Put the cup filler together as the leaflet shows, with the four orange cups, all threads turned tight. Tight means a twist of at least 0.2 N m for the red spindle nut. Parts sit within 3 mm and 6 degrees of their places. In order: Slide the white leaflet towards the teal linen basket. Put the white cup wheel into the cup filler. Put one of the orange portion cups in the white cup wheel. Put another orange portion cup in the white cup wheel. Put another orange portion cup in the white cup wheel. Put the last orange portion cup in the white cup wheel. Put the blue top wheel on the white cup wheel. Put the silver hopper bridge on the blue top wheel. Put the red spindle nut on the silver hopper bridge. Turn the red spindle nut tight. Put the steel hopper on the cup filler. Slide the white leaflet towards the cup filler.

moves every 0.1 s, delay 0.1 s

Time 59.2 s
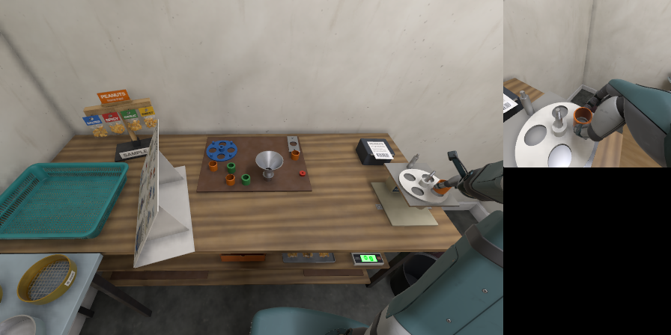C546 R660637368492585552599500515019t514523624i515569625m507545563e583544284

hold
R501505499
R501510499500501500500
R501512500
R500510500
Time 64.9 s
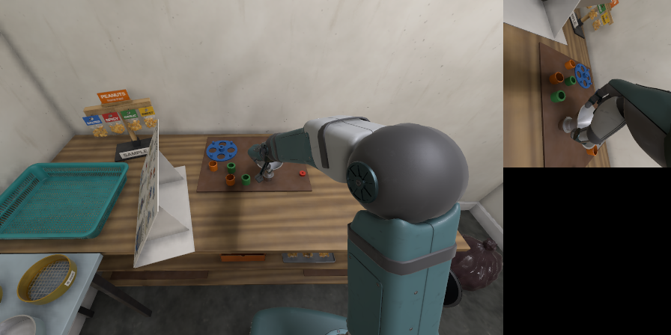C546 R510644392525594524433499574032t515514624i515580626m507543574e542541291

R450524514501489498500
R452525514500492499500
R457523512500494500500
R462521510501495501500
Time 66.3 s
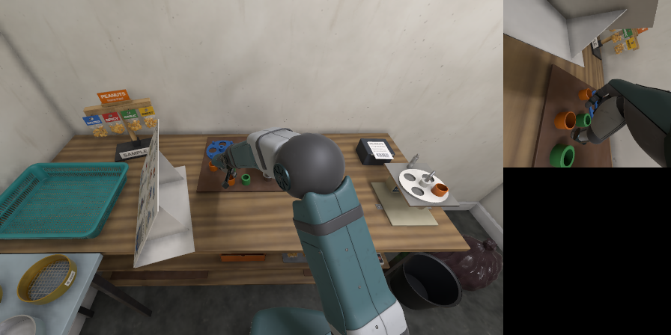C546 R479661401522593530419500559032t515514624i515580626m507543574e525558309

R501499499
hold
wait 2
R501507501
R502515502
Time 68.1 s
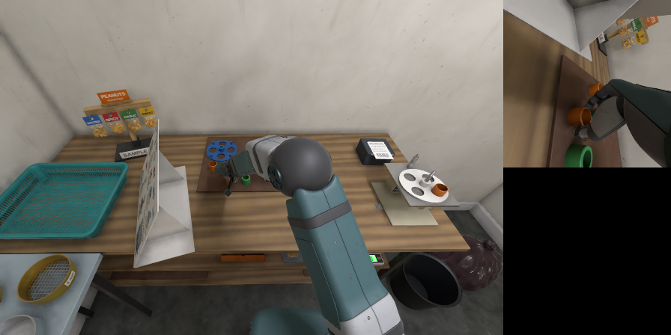C546 R480672403522593530420500560021t515521624i515571625m507543573e524563314

Rt500501500i500499500m500500501
Rt500504499i500495498m500500499
Rt500508499i501491498m500500497
Rt500509498i501491498
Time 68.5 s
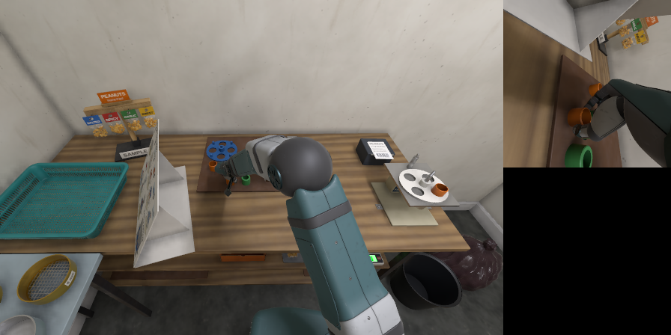C546 R480672403522593530420500560020t515522624i515570625m506543573e524563314

Rt501510498i502491498m500500497
Rt501511498i501490498m500500497
Rm500500497
Rm500500497
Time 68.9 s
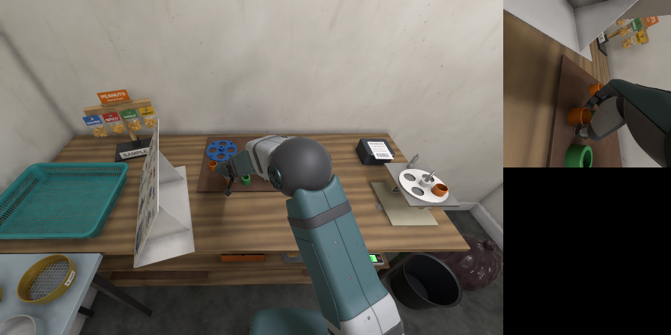C546 R480672403522593530420500560018t515523624i515569625m506543569e524563314

R501498500
R501491499t501510498m500500497
R503483498
R507474496
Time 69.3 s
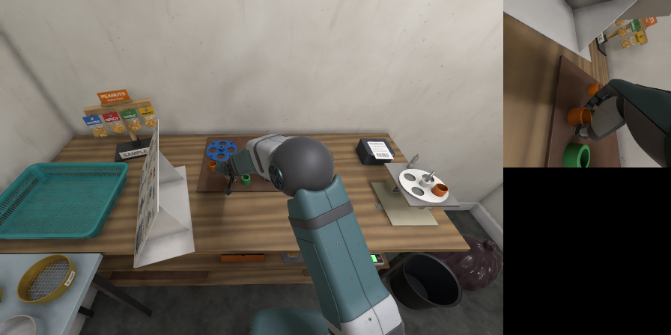C546 R481670402523593530420500560018t515523624i515569625m506543566e524563313

R513468493500501500500m500501498
R520462489500503500500
R526459487500504500500
R532459486500504500500
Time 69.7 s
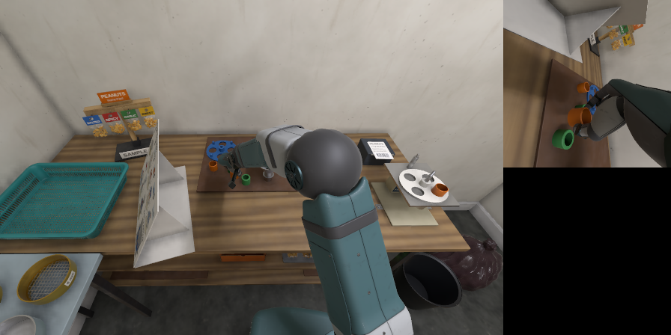C546 R488654398523593529422500563019t515523624i515569625m506544563e531551303

R537462485500505500500
R542467485499506500500
R546472486499507500500
R549477488499508500500
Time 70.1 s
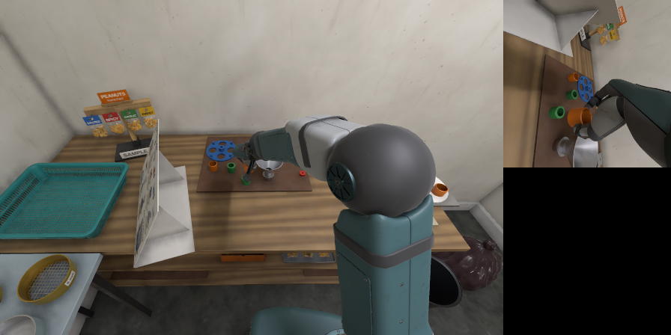C546 R503641393525593528427500568019t515523624i515569625m506544563e538543294

R552481490500509500500
R554484491500510500500
R555487493499511500500
R556488496499511500500
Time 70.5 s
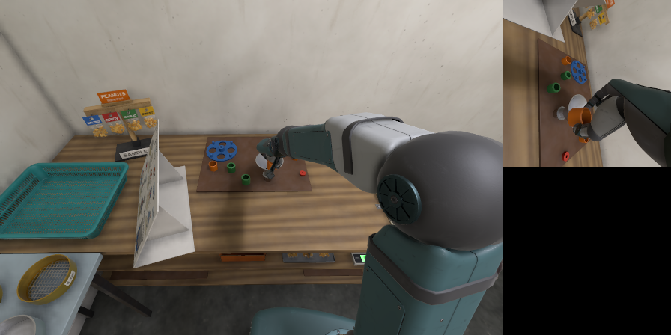C546 R524633388528593524437499577019t515523624i515569625m506544563e546538283

R557489499500511499500
R557489502500512499500
R557490504500512500500
R558492506500512500500
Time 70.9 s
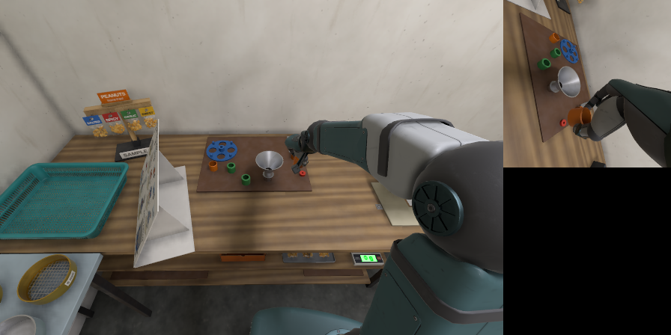C546 R546628388532593519450500587019t515523624i515569625m506544563e551536278

R559495506500512500500
R559498504500512500500
R558500502500512499500
R558503500500511499500
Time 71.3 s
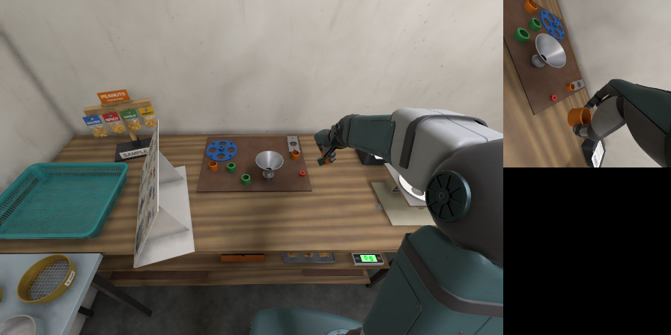C546 R569626390535593513466500594019t515523624i515569625m506544563e555536279

R558504499500511499500
R558505498500511500500
R558507497500511500500
R558507497500511500500
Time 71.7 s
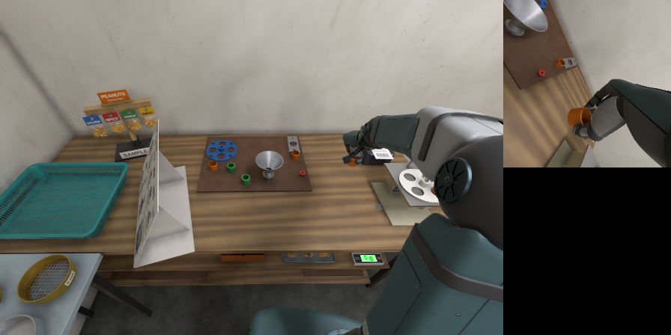C546 R593628390536593507482500598019t515523624i515569625m506544563e560537282

R557508496500511500500
R557508495500510499500
R557508494500510499500
R556509494500510500500
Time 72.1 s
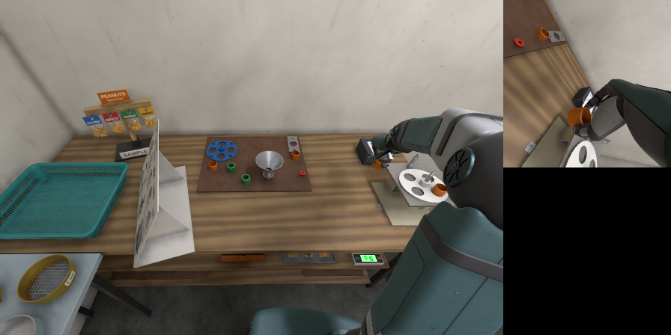C546 R616632388537593501497500600019t515523624i515569625m506544563e567540287

R553509494500509500500
R547509495500507499500
R540508495500506499500
R530507496501505499500
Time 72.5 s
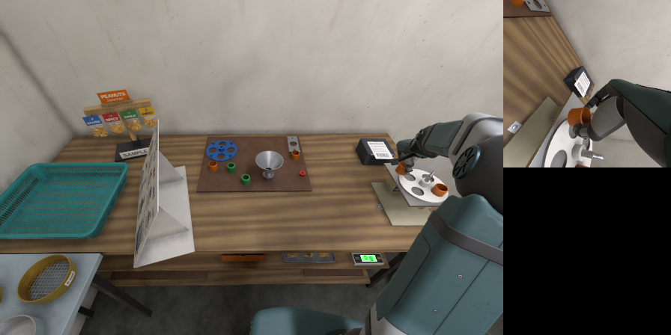C546 R636635387537593496510501600019t515523624i515569625m506544563e576544292

R522506497501504499500
R512504498
hold
hold
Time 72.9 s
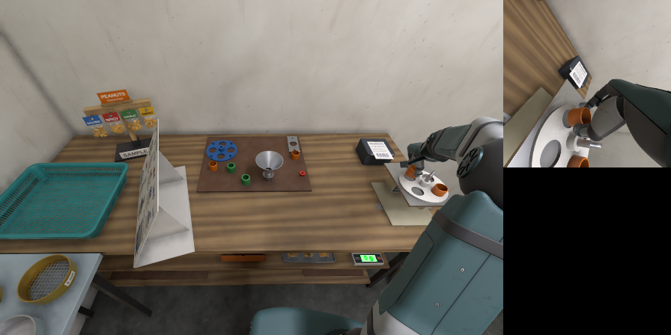C546 R644638386537593495514500599019t515523624i515569625m506544563e580547294

Rt500510498m500501499
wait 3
R499500500
hold
hold
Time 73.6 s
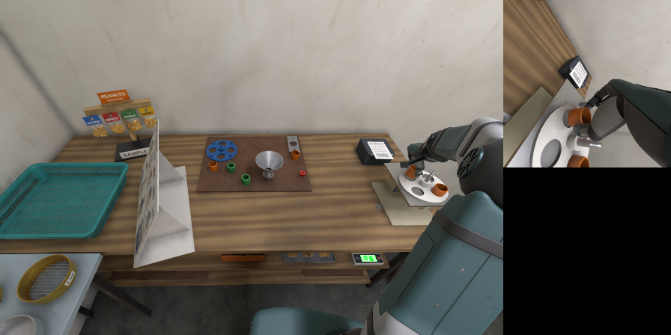C546 R644638386537593495514500599019t515523624i515569625m506545562e580547294

hold
R500505500
R500509500
R501511500
R501510500
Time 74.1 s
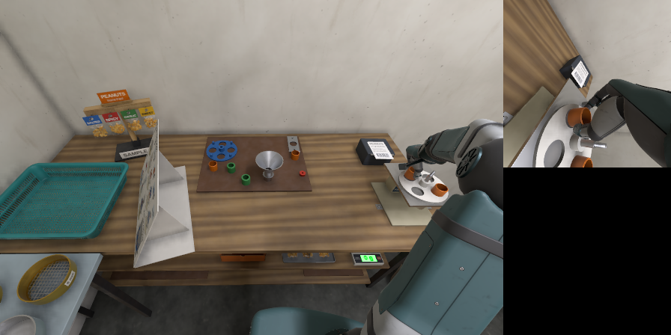C546 R644640386537593495514500599019t515523624i515569625m506545562e580548295

R500506499
hold
hold
hold
R496500496
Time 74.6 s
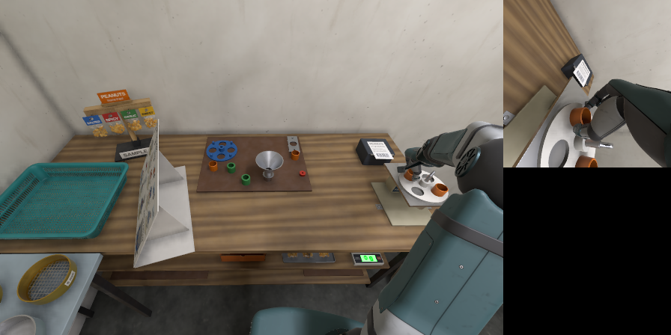C546 R644642385537593495514500599019t515523624i515569625m506545562e581548296

R492500491
R491500486
R492500482
R495500483499501501500
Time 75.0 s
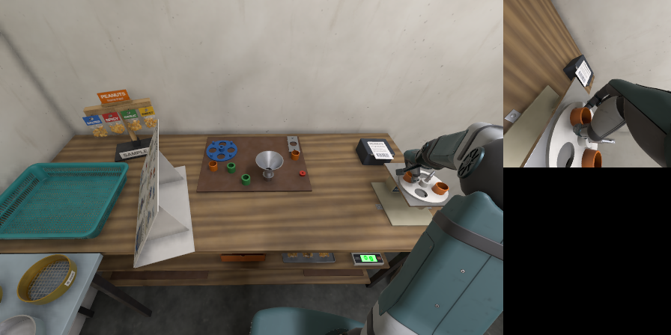C546 R641642381537593495514500599019t515523624i515570625m506545562e578545292

R497500486
hold
R500500497500501500500
hold
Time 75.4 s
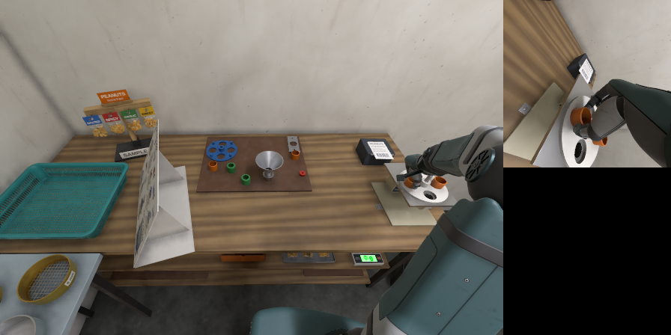C546 R640642377537593494515500599019t515523624i515570625m506545562e578544290

hold
R501500500500500500500t500507499i501492499
Rt500502500i500497500
Rt500499500i500501500
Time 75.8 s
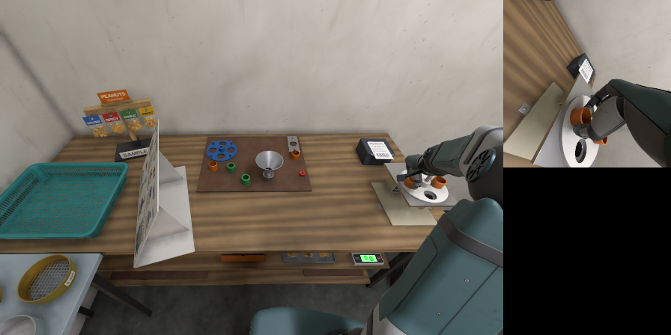C546 R640642377536593494516500599019t515523624i515570625m506545562e578544290

Rt500497500i500503500
Rt500495500i500505500
Rt500495500i500506500m500499505
Rt500497500i500504500m500498507
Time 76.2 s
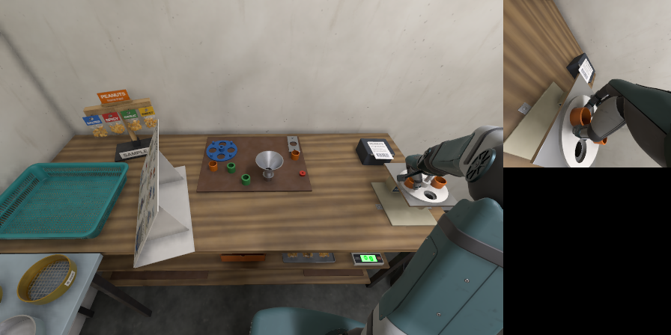C546 R640642377536593494516500599024t515520624i515573626m506545562e578544290

Rm500499508
R499499500m500500506
R498493500m500500505
R495488502500499500500
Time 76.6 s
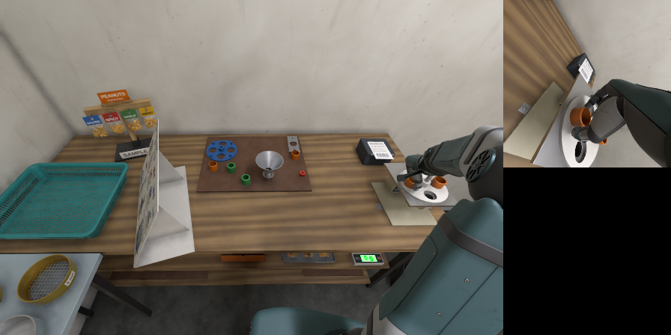C546 R640642377536593494516500599028t515517624i515577626m506544571e578544290

R489490507500497500500
R483495512500496500500t500497500i500503500
R475499518502498503500
R469500523505502506500
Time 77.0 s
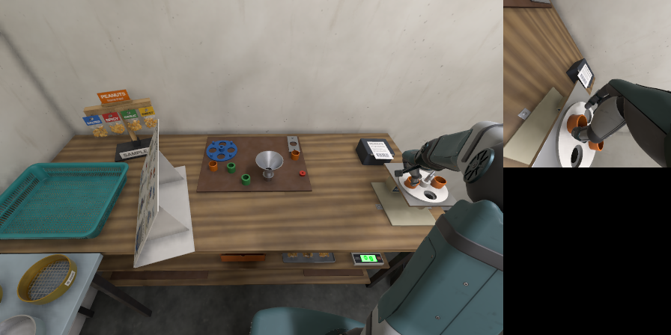C546 R636639379537593495512500599029t515516624i515578626m506543574e575543289

R464502526508505509500
R462503528510508511500
R463503527510509513500
R466503524509510513500
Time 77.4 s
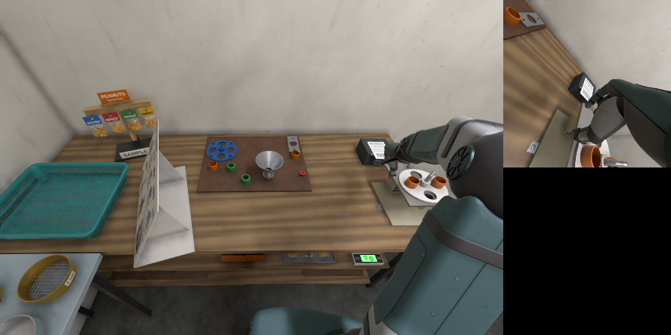C546 R622639389525597503519492598032t515514624i515580626m506543574e572543292

R469502522509510513500
R470503520509510514500
R471504519509510514500
R472505518509510514500
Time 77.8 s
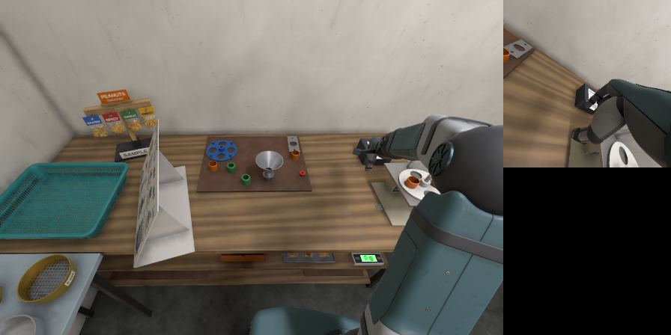C546 R606641400505599515538485591032t515514624i515580626m506543574e569545296

R472506517509510514500
R472508516508510514500
R473510516507510515500
R473512517507509515500
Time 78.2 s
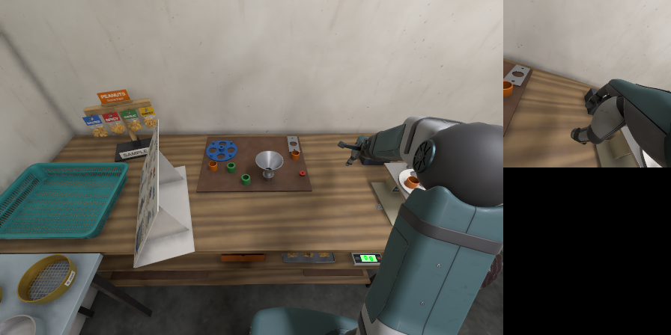C546 R595643406489596525552484584032t515514624i515580626m506543574e567546299

R473513519508509515500
R472514520507509515500
R471514524507508516500
R470516527507508516500
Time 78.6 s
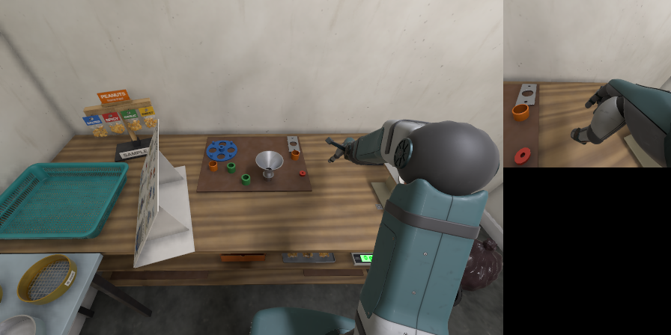C546 R583648415473589537566489574032t515514624i515580626m506543574e565550305

R467519530506506515500
R465520532505504513500
R468521531503500508500
R473521527501497503500
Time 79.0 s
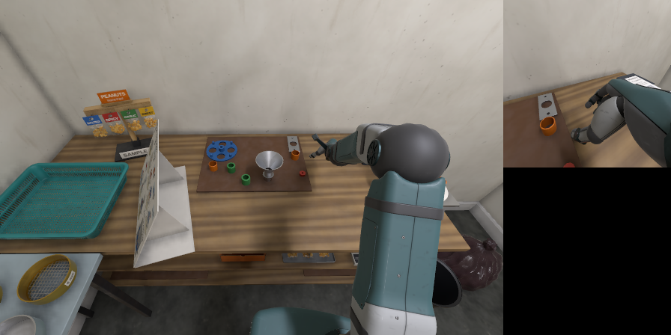C546 R569655427458578547574499567032t515514624i515580626m506543574e562558316

R480518520500496500500
R486515514
R493509507
hold
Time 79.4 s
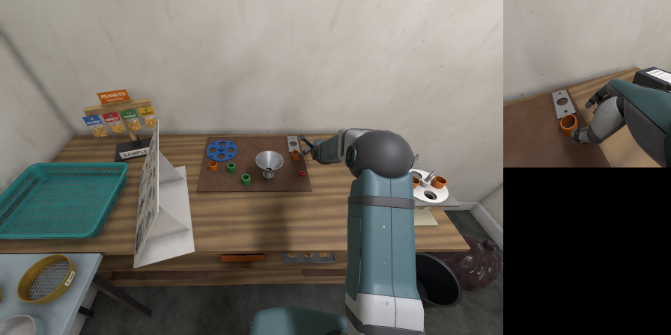C546 R559664437455577545571501570032t515514624i515580626m506543574e559568324

hold
hold
R496505503500499500500
R493511506
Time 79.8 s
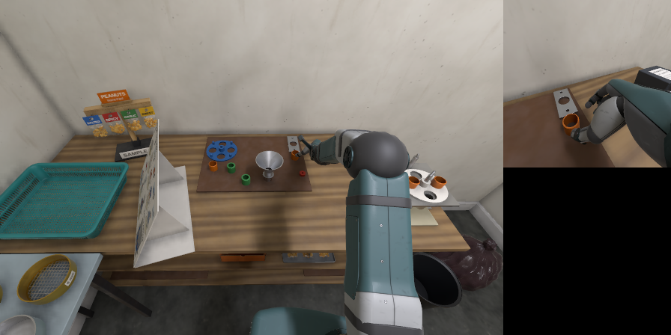C546 R559664437455577546571500570032t515514624i515580626m506543574e559568324

R491515509500498500500
R491515509t500501500i500499500
R491513508t501505500i501495500m500500499
R493511506500499500500t500503500i500497500m500500501
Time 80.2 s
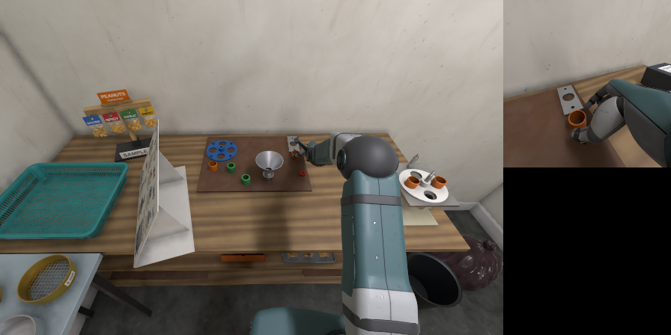C546 R556670440454577544570500572032t515514624i515580626m506543574e558573328

R497507504t501505500i501496500m500500499
Rt500499500i500500499m500500501
Rt500499500i500501500
Rt500505500i500494500
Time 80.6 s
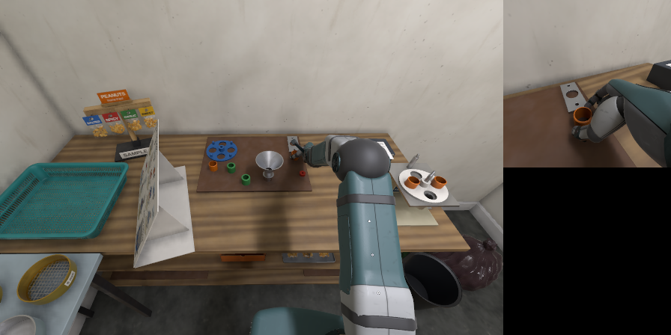C546 R554673442453577544569500573027t515518624i515576625m506543574e557576330

Rt500501500i500499500
Rt500506499i500495499m500500498
Rt500504500i500495500m500500499
Ri500496500m500501500
Rt500499500i500501500m500500501
Rt500503499i500497499m500500499
Rt501507499i501493499m500500497
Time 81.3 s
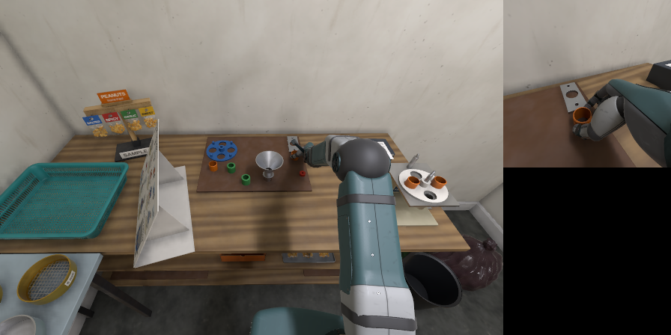C546 R554673442453577544569500573021t515522624i515572625m506544574e557576330

Rt501509498i501491498
Rm500500497
Rt500510498i500491498m500500497
Rm500500497
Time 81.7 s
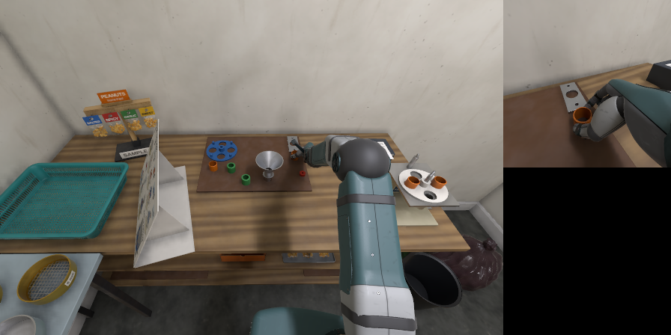C546 R554673442453577544569500573019t516523624i516570625m506544570e557576330

Ri501491499m500500497
R500499499m500500497
R502494497
R506488495500501500500m500500497
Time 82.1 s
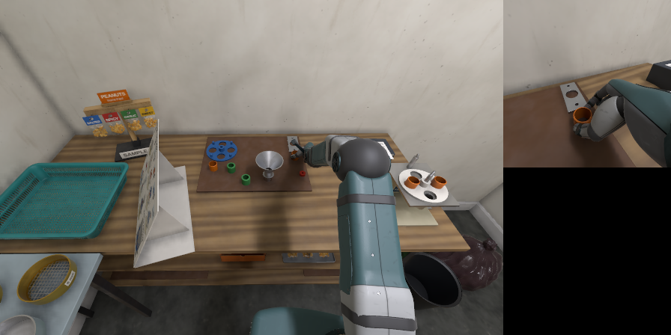C546 R554672441453577544569500573018t515523624i515570625m506544566e557576329

R512483489501502500500
R519482483500503500500
R525478477500504500500m500501498
R530475473500505500500
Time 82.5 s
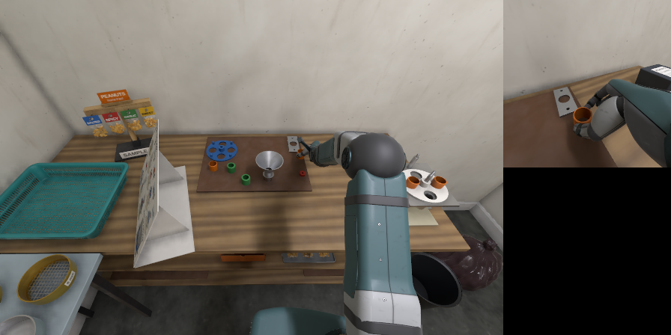C546 R562664435455577546572500569019t515523624i515570625m506544564e560567323

R534474470500506500500
R535474468499507500500
R536475467499507500500
R537475467500507500500
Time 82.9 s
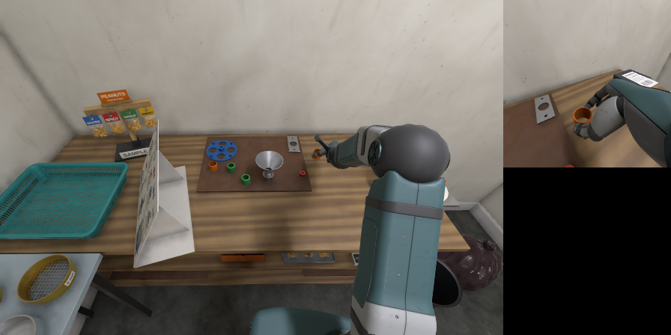C546 R574654423459576550578500563019t515523624i515570625m506545562e563558315

R537476467500508500500
R537476467499508500500
R536475467499508500500
R535474466499508500500
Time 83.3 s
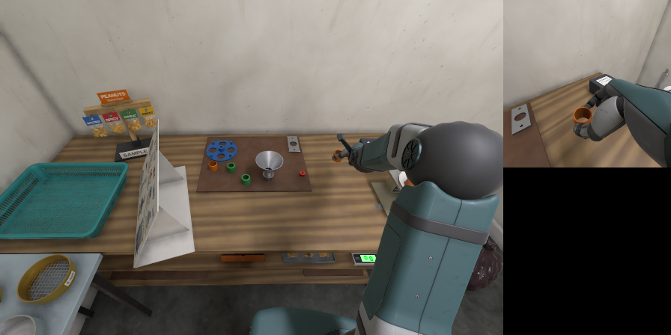C546 R590644410465576554584500554019t515523624i515570625m506545562e567548302

R535473466500508500500
R534472466500508500500
R534473466500508500500
R534474465499509500500
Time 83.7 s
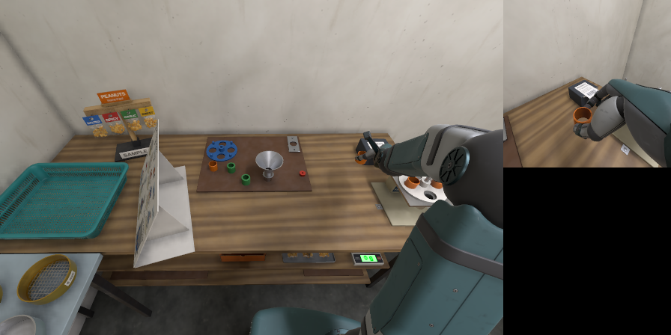C546 R607631394473576559591500542019t515523624i515570625m506545562e567539285

R536476465499509500500
R537478465500510500500
R539482465500510500500
R541488466499510500500
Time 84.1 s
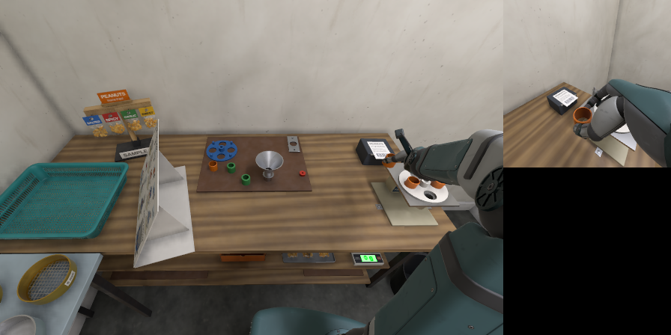C546 R620623382480576562595501530019t515523624i515570625m506545562e566536277

R542497469499510500500
R542507472500510500500
R541518477500509500500
R539526481500508500500
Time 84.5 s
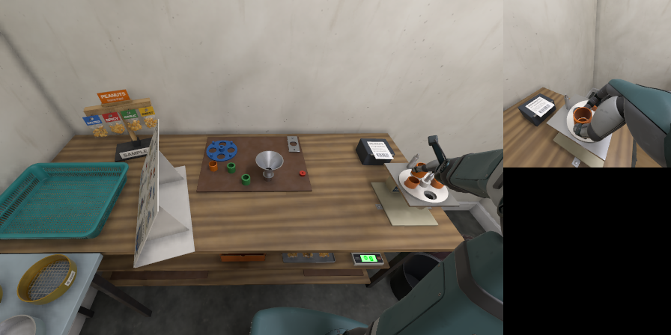C546 R637623370489576563599501516019t515523624i515570625m506545562e567536272

R533529486500506500500
R527528490500505499500
R519524493500503499500
R512518496500502500500
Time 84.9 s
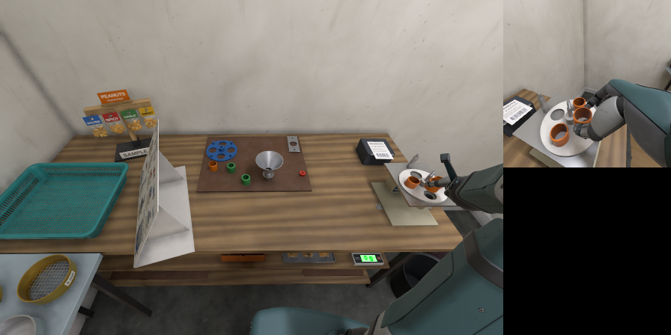C546 R650634365495577564600501508019t515523624i515570625m506545562e576539278

R506510498
hold
hold
hold
R501504499
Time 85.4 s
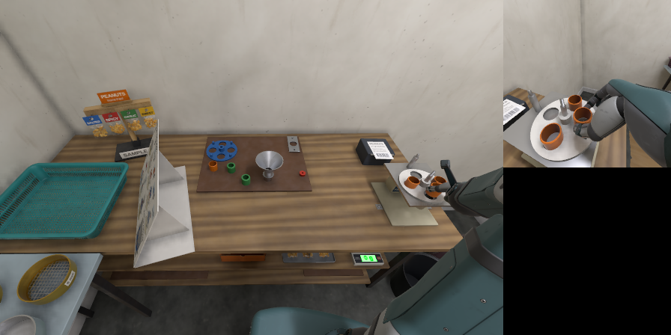C546 R652638365495577564600501506019t515523624i515570625m506545562e579541281

R502508499500500500500
R501510499
R500509500
R500506500
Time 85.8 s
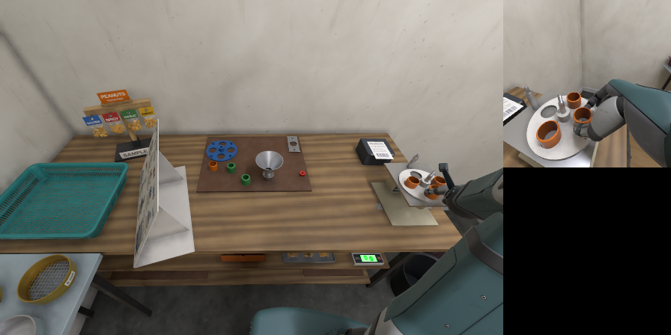C546 R652641364496577564600501506019t515523624i515570625m506545562e580542282

hold
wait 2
Rt501505500i501495499
Rt500501500i500499500
Rt500498500i500502500
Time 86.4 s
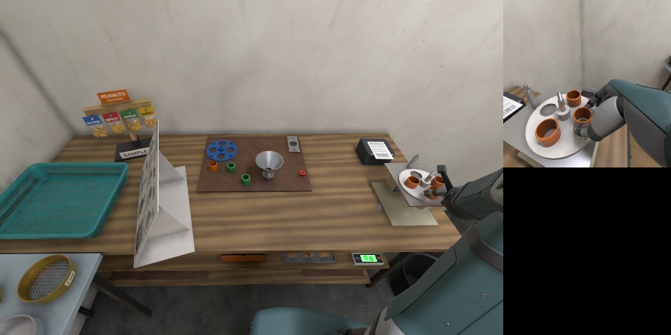C546 R653642364496577564600500506019t515523624i515570625m506545562e581542283

Rt500496500i500504500
Rt500495500i500506500m500499503
Rt500495500m500499507
Rt500498500m500499509
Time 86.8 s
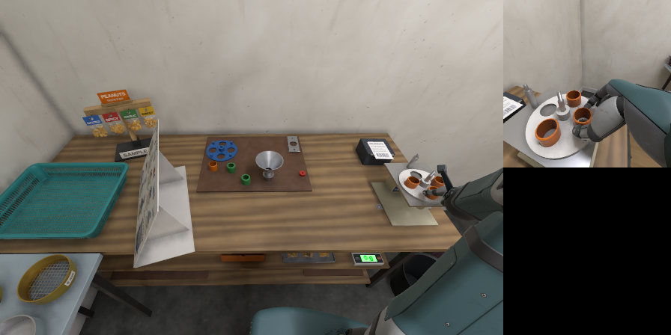C546 R653642364496577564600500506026t515519624i515575626m506544564e581542283

Rt500499500
R500495498500500500500m500500505
R499488496
R495483496
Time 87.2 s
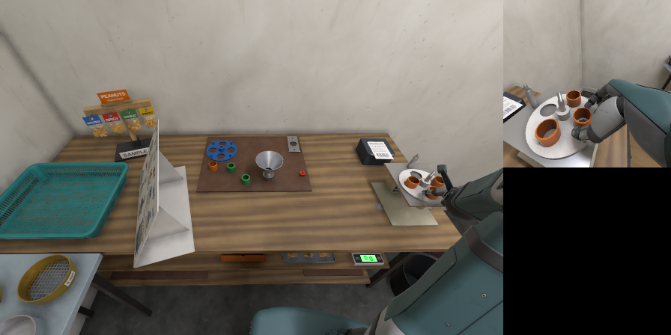C546 R653642364496577564600500506028t515517624i515577626m506543572e581542282

R488481498500499500500
R478483503500497500500t501497500i500503500
R468485508500494500500
R459488513499491500500t500497500
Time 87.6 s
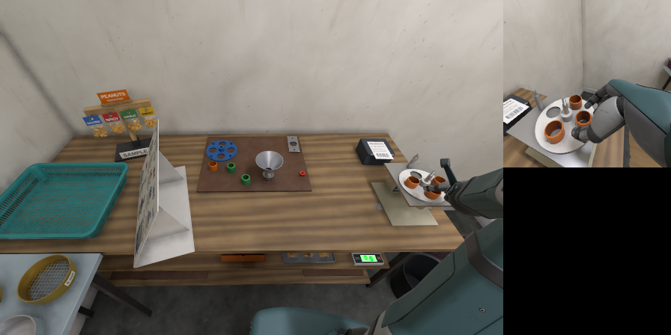C546 R648634364494577564600500508029t515516624i515578626m506543574e575539277

R452490516498489500500t500499500
R449492519498488500500
R447495521498487499500
R447497522498486499500
